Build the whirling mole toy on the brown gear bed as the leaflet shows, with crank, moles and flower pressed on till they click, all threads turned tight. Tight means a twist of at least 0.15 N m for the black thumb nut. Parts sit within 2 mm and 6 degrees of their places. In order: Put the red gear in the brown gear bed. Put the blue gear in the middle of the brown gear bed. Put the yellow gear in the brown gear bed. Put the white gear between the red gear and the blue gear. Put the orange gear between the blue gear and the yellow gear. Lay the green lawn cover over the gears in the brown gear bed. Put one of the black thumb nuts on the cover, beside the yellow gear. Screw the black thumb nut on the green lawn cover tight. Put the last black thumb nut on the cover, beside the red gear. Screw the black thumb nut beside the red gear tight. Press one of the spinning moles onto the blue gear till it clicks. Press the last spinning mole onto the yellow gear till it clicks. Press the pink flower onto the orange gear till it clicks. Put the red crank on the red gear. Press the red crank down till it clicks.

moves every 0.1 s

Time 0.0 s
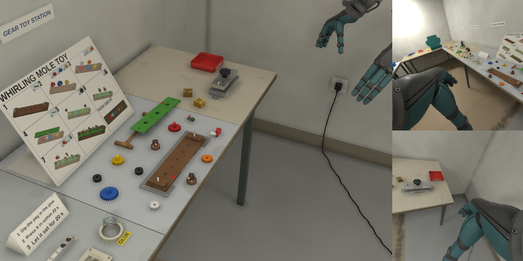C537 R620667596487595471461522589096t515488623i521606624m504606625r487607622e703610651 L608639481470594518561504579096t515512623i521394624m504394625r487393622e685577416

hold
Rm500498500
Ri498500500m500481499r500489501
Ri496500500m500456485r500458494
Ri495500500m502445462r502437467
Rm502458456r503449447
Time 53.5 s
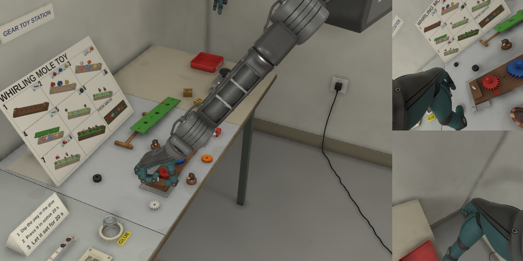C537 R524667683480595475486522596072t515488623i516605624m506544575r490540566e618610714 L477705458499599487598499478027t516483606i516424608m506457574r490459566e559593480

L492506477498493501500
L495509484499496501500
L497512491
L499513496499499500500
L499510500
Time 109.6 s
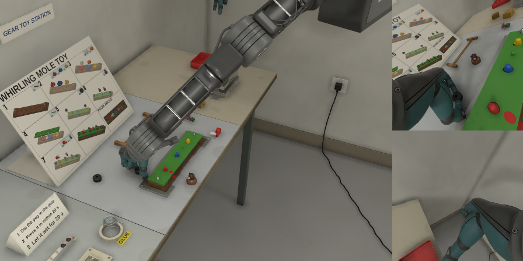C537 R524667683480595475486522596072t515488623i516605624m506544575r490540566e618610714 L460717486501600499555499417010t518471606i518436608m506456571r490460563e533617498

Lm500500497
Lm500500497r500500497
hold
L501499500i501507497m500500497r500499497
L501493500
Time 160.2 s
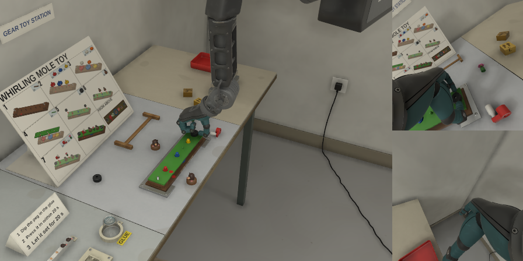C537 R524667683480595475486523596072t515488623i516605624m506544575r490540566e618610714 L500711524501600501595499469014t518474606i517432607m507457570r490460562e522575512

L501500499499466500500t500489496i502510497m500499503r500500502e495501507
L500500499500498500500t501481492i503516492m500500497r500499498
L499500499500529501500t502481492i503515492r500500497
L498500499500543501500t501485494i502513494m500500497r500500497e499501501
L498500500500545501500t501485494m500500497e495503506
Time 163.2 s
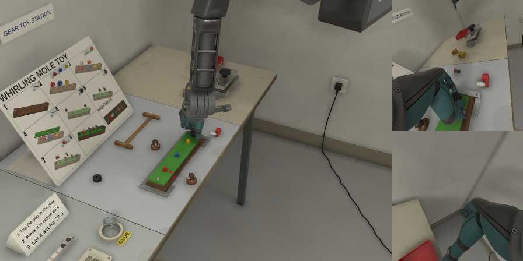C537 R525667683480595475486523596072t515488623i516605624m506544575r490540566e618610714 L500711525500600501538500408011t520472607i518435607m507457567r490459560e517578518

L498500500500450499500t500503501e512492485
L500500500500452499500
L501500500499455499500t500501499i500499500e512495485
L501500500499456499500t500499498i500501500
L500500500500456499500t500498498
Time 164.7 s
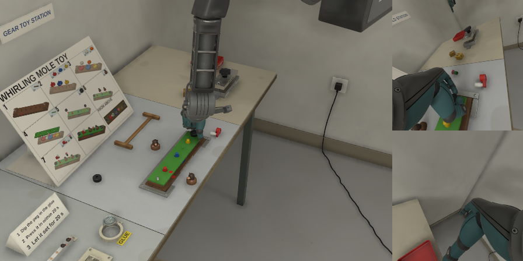C537 R525667683480595475486522596072t515488623i516605624m506544575r490540566e618610714 L502712525501600501518501402003t523466604i518439606m507457566r490459558e517578518

L493499498499498500500t500501501i500499500m500500501r500500501
L493499498499465500500t500504501i499497500m500500502e510493486
L494499498500452499500t499506502i499495500e512491484
L496499498500451499500t498505500e510492488
L498499498499453499500t498503500e512494486
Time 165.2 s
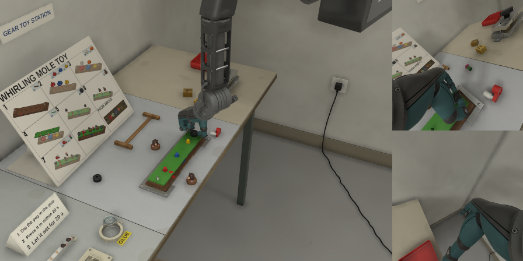C537 R524667683480595475486522596072t515488623i516605624m506544575r490540566e618610714 L500711525500600501574500432012t524472606i517434606m507457568r490460559e520576514

L500500499499455499500t498499499i500501500
L500500500500457499500i500501500
L500500500500457499500e496500505
L501500499499464499500e490501514
L501500498499481500500
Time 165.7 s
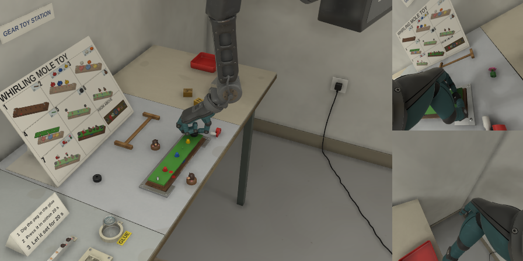C537 R524667683480595475486522596072t515488623i516605624m506544575r490540566e618610714 L500711524501600501600499497011t522471605i518434606m507457568r490460559e521575513

L500500499499494500500
Lm500500501r500500501
Lt500501500
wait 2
Lt499501501i500499501m500500502r500500502
L500500499t497501501m500500503r500500503
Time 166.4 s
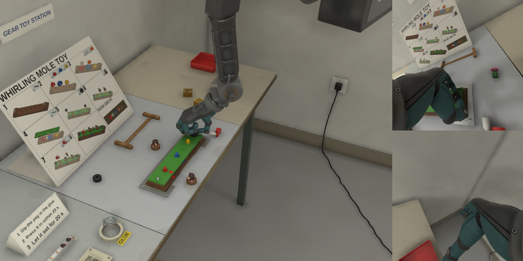C537 R524667683480595475486522596072t515488623i516605624m506544575r490540566e618610714 L500711524501600500600499498011t522472605i518434606m507457569r490460561e520575514

Lt495497501i500503501m500500505r500500505
Lt496495501i500504501
Lt497499500i500504500
Lt499496498i500503498
Lt501485492i503513492m500500498r500500498
Lt503475486i505521486m500500497r500500497
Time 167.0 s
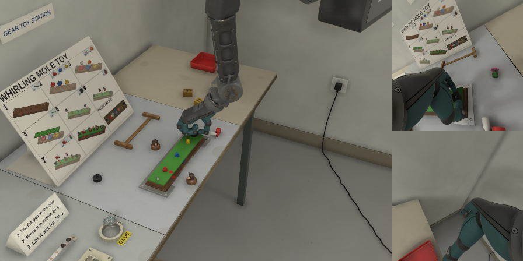C537 R524667683480595475486522596072t515488623i516605624m506544575r490540566e618610714 L500711524501600500600499498010t518471606i518435608m507457573r490460565e520575514

L500500499500501500500t503473484i506524484m500500497
L500500499500503500500m500500497r500500497
L500500499500506500500m500500497r500500497
L500500499500508500500t503473483i506525483m500500497
L499500499501508500500m500500497r500500497
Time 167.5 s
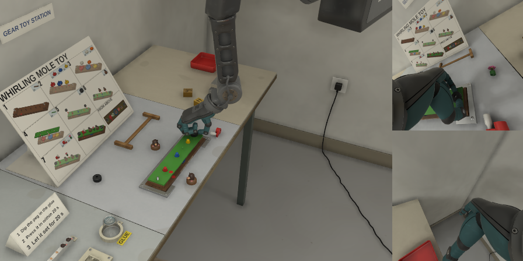C537 R524667683480595475486522596072t515488623i516605624m506544575r490540566e618610714 L501711524501600500599499489009t520470607i517435608m507457568r490459560e520575514

L499500500501508500500m500500497
L500500500500508500500
L500500501500509500500t500474485i506524484m500500497r500499498
L499500501500509500500t498479488i504521487m500500497r500499497
L499500501500510501500t497483491i504517490
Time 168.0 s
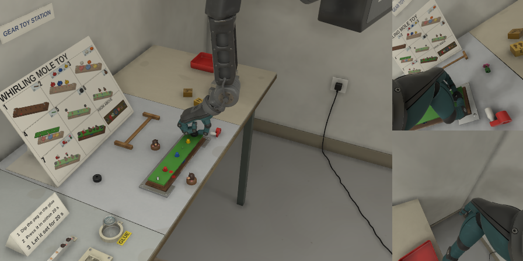C537 R524667683480595475486523596072t515488623i516605624m506544575r490540566e618610714 L501711524501600500596499474008t523469607i518435608m507456563r490459556e521574514

L499500501500513501500t496484492i503516491m500499498r500499498
L499501501501514500500t497481490i501518489r500498499
L499501501501514500500t498479488i499520487m500498500
L499500499500511500500t501476486i504523485
L499500499500508500500t501474484i505525483e498501503
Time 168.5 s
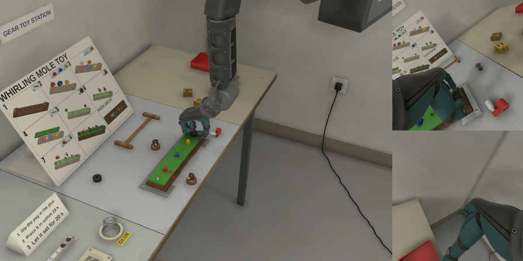C537 R524667683480595475486523596072t515488623i516605624m506544575r490540566e618610714 L501711524501600500588499453010t522470607i519435608m507454562r490457555e521575513

L499500500500505500500
L499500500500505500500r500500501
L500500500500505501500i505524483
L500501500500505501500
L500501500500505500500t498476485i505523484
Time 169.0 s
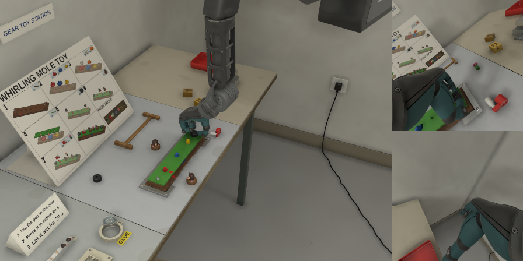C537 R524667683480595475486522596072t515488623i516605624m506544575r490540566e618610714 L500711524501600500584500446009t522469607i517435608m507454563r490457556e520575514

L499501500500505500500
L500501500500505500500
L500500500500505500500t497477486i505523485
L500501500500506500500
L500501500501506500500
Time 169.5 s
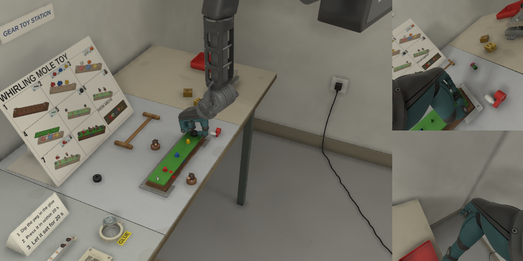C537 R524667683480595475486522596072t515488623i516605624m506544575r490540566e618610714 L500711524501600500579499439009t524469607i517436608m507454563r490457556e520575514

L500501500501505500500t496478487i505522485
L500501500500505500500t495478487
L500501501500505500500
L500500500500499500500i505522486
hold
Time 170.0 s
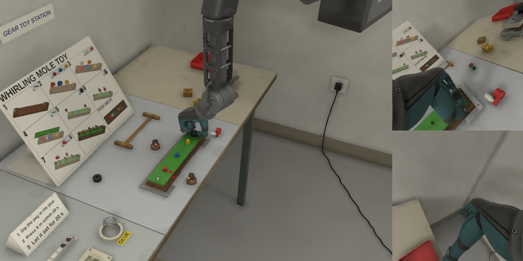C537 R524667683480595475486522596072t515488623i516605624m506544575r490540566e618610714 L500711524501600500577499436009t523469607i517436608m507454563r490457556e520575514

hold
hold
hold
L500500500500506500500
L500500500500510500500t495479487i505522485
hold
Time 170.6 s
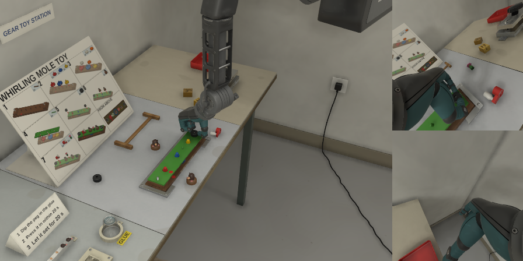C537 R524667683480595475486522596072t515488623i516605624m506544575r490540566e618610714 L501711524502600500572499431009t524469607i517436608m507454563r490457556e520575514

L499500499500503500500
Lt494479488
hold
Lt495484491i504517490
Lt497494497i501506497
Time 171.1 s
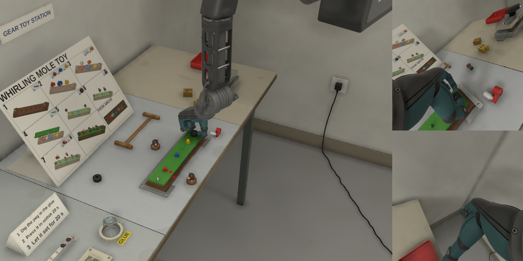C537 R525667683480595475486522596072t515488623i516605624m506544575r490540566e618610714 L501711524502600500571499430008t523469607i524437608m507454563r490457556e520575514

L499500499t501501500i498499500
Lt502504501i493495501
Lt502506501i497493501
Lt497509501i498492500m500501505r500502504
L501501501501500500500t495506500i499496499m500501506r500503506
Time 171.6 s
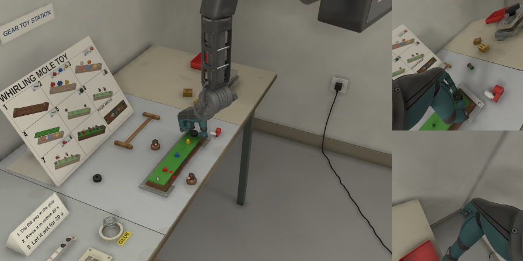C537 R524667683480595475486522596072t515488623i516605624m506544575r490540566e618610714 L500711524501600500571499430019t522476607i517429608m507455565r490458558e520575514

Lt495502499m500500506r500503507
Lm499500506r500501506
Lt498499499m499501505r500500504
L500498500m500501504
L500492500r500500501
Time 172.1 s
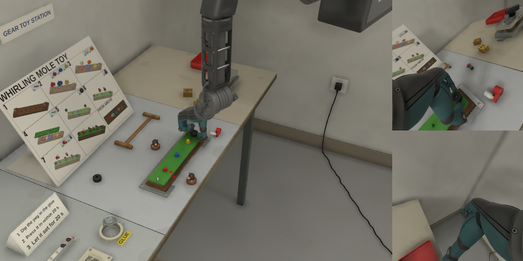C537 R524667683480595475486522596072t515488623i516605624m506544575r490540566e618610714 L500711524501600501571500430019t517477606i517429607m506456573r490460565e520575514

L499486499m500500501r500500501
L494485496501500500500
L490488494502500499500
L493494495e504496496
L497498498e510498486
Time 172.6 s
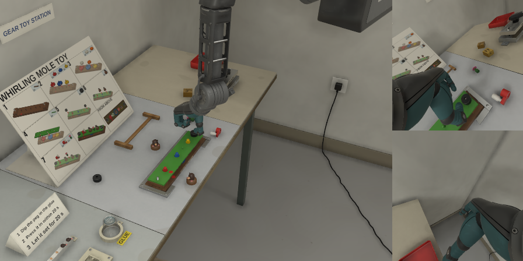C537 R524667683480595475486522596072t515488623i516605624m506544575r490540566e618610714 L497705522502600503571500430019t517477606i517429607m506456574r490460566e521570516

Le514499480
Le515500480
Le515500481
L499500501500501500500e514501483
Le514501484
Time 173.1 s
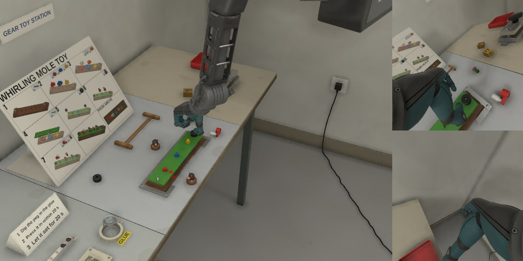C537 R524667683480595475486523596072t515488623i516605624m506544575r490540566e618610714 L497705522502600502571500429019t517477606i517429607m506456574r490460566e528570506

Le514503484
Le514502485
Le513503486
L500499500e513503487
Le513503488
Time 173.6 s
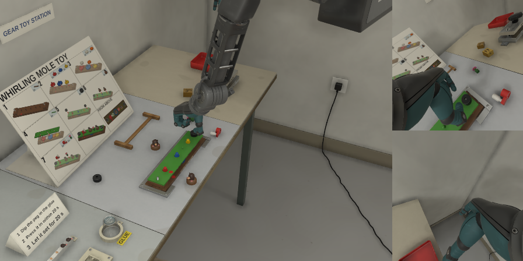C537 R524667683480595475486523596072t515488623i516605624m506544575r490540566e618610714 L497705522502600503571500429019t517477606i517429607m506456574r490460566e535572498

Le513504488
L500500501500500501500e512505489
Le512505489
L500500500e511506490
Le512505490
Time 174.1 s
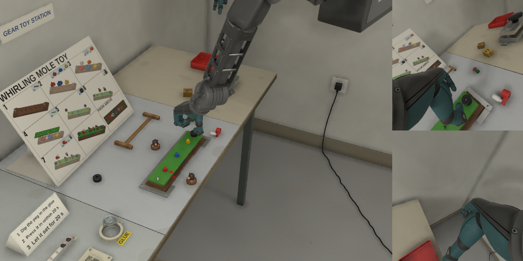C537 R524667683480595475486523596072t515488623i516605624m506544575r490540566e618610714 L498705522502600502571501429019t517477606i517429607m506456574r490460566e542574492

L499500500e511505491
Le512504491
Le511505492
Le511505492
L500499499e510505493
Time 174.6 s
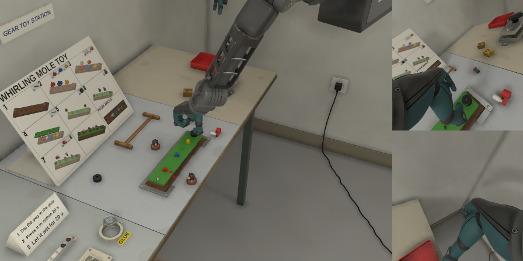C537 R524667683480595475486523596072t515488623i516605624m506544575r490540566e618610714 L498705522502600503571500429019t517477606i517429607m506456574r490460566e547577488

Le510505493
Le509505494
Le508505495
L499500500e508505495
Le508505495
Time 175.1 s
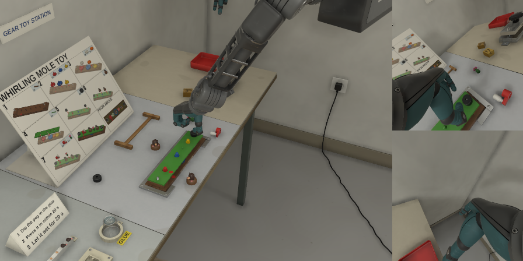C537 R524667683480595475486523596072t515488623i516605624m506544575r490540566e618610714 L497705522502600503571500430019t517477606i517429607m506456574r490460566e552580485

hold
Le507504496
L497499498501500500500t499501500
L487499491504501499500
L475499482507501496500e479503509
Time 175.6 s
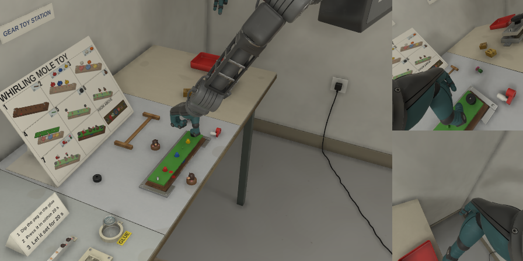C537 R525667683480595475486522596072t515488623i516605624m506544575r490540566e618610714 L494705520503600506570502429020t517477606i517429607m506456574r490460566e553581484

L466499477510499493500
L463500475508496491500
L464501475502491492500
L464501476496486494500
L463500476493483497500
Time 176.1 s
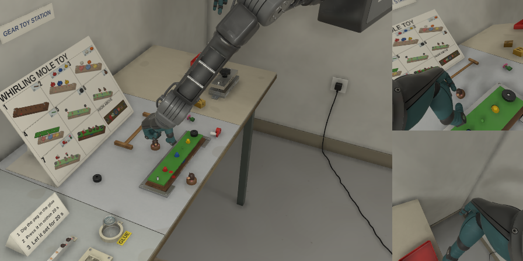C537 R524667683480595475486522596072t515488623i516605624m506544575r490540566e618610714 L475705507515598513580496441020t516477606i517429607m506456574r490460566e540586490

L463500476492483499500
L464500476493482501500
L464500476494482502500
L464500476494482503500
L464500476494483503500
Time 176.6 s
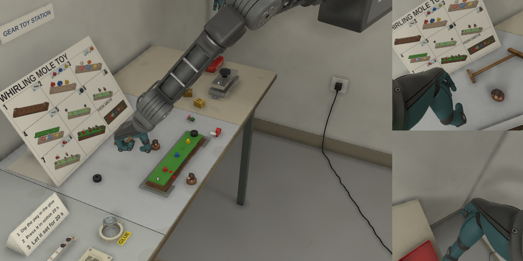C537 R524667683480595475486522596072t515488623i516605624m506544575r490540566e618610714 L456704494509599505595493470020t516477606i517429607m506456574r490460566e535590494

L465500476495483503500
L465500476496482504500
L465501476496482504500
L466501478497484504500
L471502480498488504500
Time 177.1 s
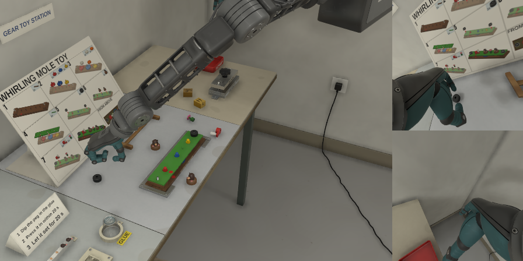C537 R524667683480595475486522596072t515488623i516605624m506544575r490540566e618610714 L437705481502600500600498499020t516477606i517429607m506456574r490460566e529601498

L477504484498492503500
L484507489498495501500
L489510493499497501500
L494513497
L499513499
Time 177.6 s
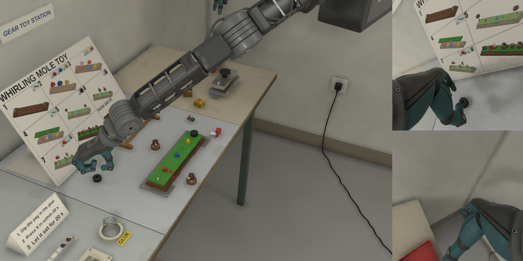C537 R524667683480595475486522596072t515488623i516605624m506544575r490540566e618610714 L431709477501600499600499506020t516477606i517429607m506456574r490460566e528615502

hold
hold
hold
hold
L500505500
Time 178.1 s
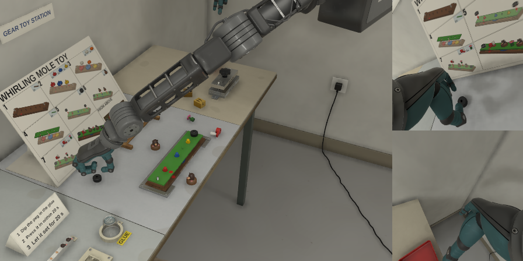C537 R524667683480595475486522596072t515488623i516605624m506544575r490540566e618610714 L431710477500600499600500506020t516477606i517429607m506456574r490460566e528616503

L500509500
L501512500
L501513500
L501512499
L500509500
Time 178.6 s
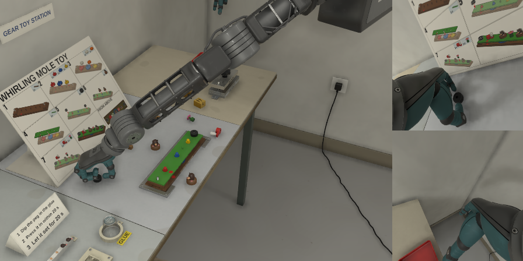C537 R524667683480595475486522596072t515488623i516605624m506544575r490540566e618610714 L431717477500600499600500506020t516477606i517429607m506456574r490460566e527623506

L500505500
hold
hold
Lt501495500i501505500
hold
hold
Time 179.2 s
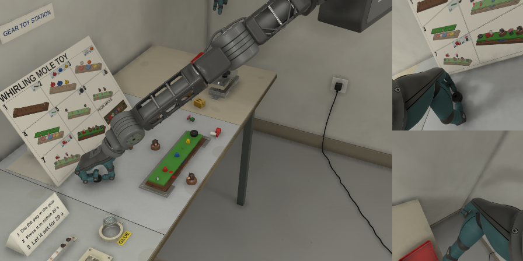C537 R524667683480595475486522596072t515488623i516605624m506544575r490540566e618610714 L431717477500600499600500506015t517474606i518433607m506456574r490460566e527625507

Li500505500
Lt500499500
Lt500498500i500502500
Lt500500499i500501499
Lt500498498i500503498m500500498r500500498
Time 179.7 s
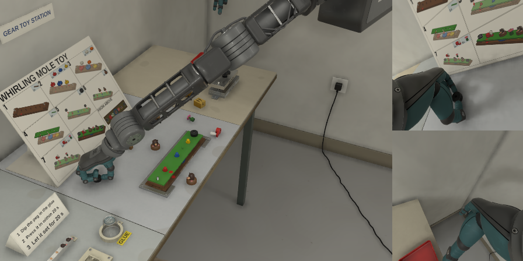C537 R524667683480595475486522596072t515488623i516605624m506544575r490540566e618610714 L431717477500600499600500506012t517472606i518435608m506456574r490460566e527625507

Lt500496498i501505497m500500497r500500497
Li501505498m500500497
Lt501495499i501506498m500500497r500500497
Lm500500497r500500497
Li501507498m500500497
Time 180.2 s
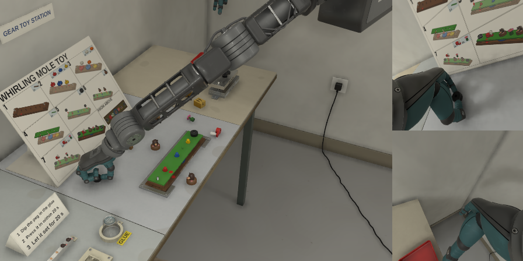C537 R524667683480595475486522596072t515488623i516605624m506544575r490540566e618610714 L431717477500600499600500506010t518471606i518436607m506456569r490460562e527625507

L500499500t500495498m500500497r500500497
L500494500
L501489499m500500497r500499497
L505487498500499500500
L511489499m500500497r500499498
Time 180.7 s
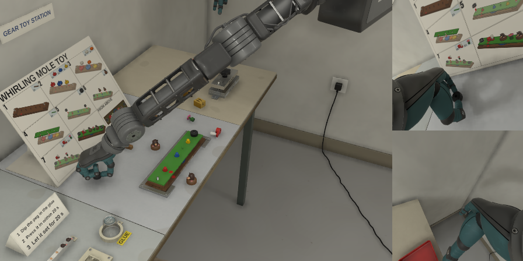C537 R524667683480595475486522596072t515488623i516605624m506544575r490540566e618610714 L432714476500600499600500507010t518471606i518436608m506456565r490459558e528619503

L518492499500498500500
L522494499501496500500
L526495499501495500500m500499499r500499499
L528496499500495499500
L529496498500495499500
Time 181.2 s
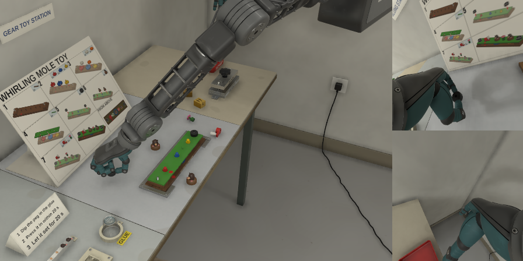C537 R524667683480595475486523596072t515488623i516605624m506544575r490540566e618610714 L444710476500600499599500513010t518471606i518436608m506455563r490458556e530601498

L528495498501494500500
L529495497501494500500
L533497496500494499500
L533497496500494500500
L534496497500494500500e521484487
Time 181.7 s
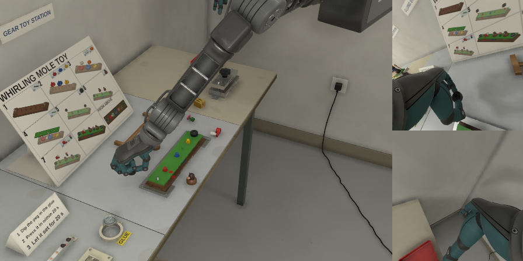C537 R524667683480595475486523596072t515488623i516605624m506544575r490540566e618610714 L459708474500600499597500523010t518471606i518436608m506455562r490457556e539591491

L537495497501493500500
L534496497500495500500
L526498498500497500500
L516502499
L508504500501499499500
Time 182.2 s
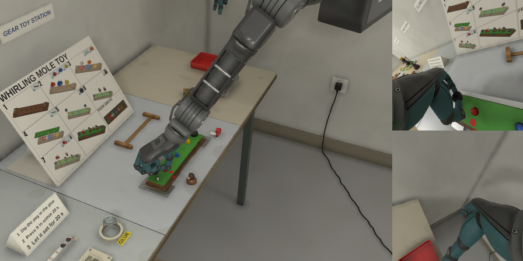C537 R524667683480595475486523596072t515488623i516605624m506544575r490540566e618610714 L474707473500600499595500531010t518471606i518436608m506455562r490457556e548585485

hold
L500501500
hold
hold
L500500499
L501500498
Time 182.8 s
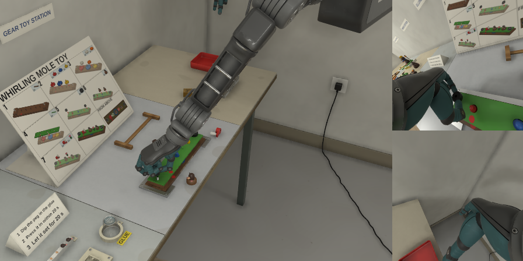C537 R524667683480595475486522596072t515488623i516605624m506544575r490540566e618610714 L475708473501600500595499531010t518471606i518436608m506455562r490457556e548586485

L502499497
L502499496
L502499496
L502499497499501500500
L502499497
